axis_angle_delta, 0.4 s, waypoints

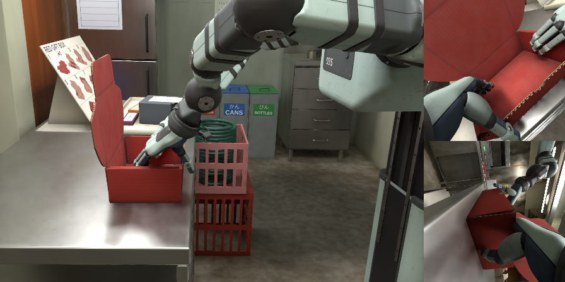R 501 -173 879, 61 28 -74, 9 90 42, 18, tips 13 22 105, 18 52 105, 3 54 104, -11 56 104. L 481 4 904, -14 -20 -97, -98 14 11, 81, tips 13 14 102, 18 -91 103, 3 -92 104, -11 -93 100. Base. Camera 499 829 1244, -13 -94 -31, -99 13 2

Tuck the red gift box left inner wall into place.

right position: -0.2 -0.3 -1.5; rotation: -0.72 -0.70 0.03 1.1; thumb: 0.0 0.0 0.0; index: -0.1 0.0 0.0; middle: 0.0 0.0 0.0; ring: 0.0 -0.1 0.0
left position: 1.2 -0.1 -0.1; rotation: 0.45 0.86 -0.25 0.1; thumb: 0.0 0.0 0.0; index: 0.0 -0.3 -0.2; middle: 0.0 -0.1 -0.1; ring: 0.0 0.0 0.0
base: 0.0 0.0 0.0
